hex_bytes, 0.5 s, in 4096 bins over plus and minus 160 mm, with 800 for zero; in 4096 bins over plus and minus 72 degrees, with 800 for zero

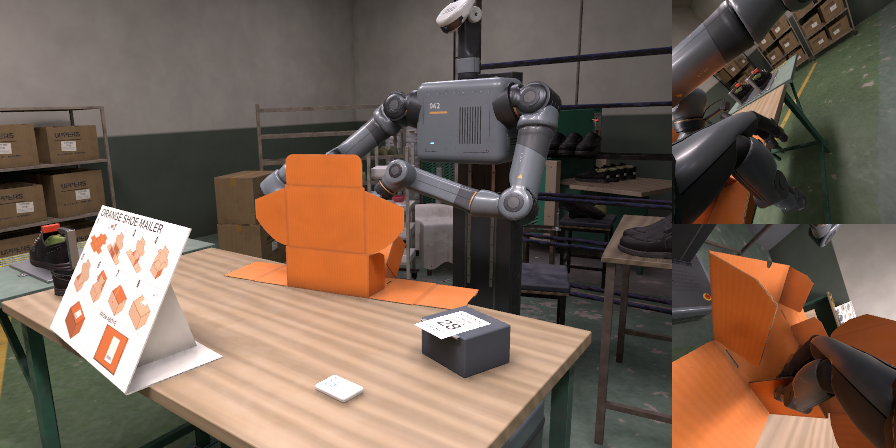R -115 389 1435, -17 91 -38, 92 0 -40, 0, tips 17 38 123, 24 53 124, 6 51 124, -13 50 120. L 64 363 1630, -13 99 4, 96 14 -24, 75, tips 17 -1 123, 28 -92 125, 6 -93 124, -17 -93 121. Base. Camera 1239, -1 21 98, 100 4 0

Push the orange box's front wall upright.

800800800800800800FFF80080080080080080080080080080080080061F71E8E480E80481D378800800800800800800800800800800800800800800800
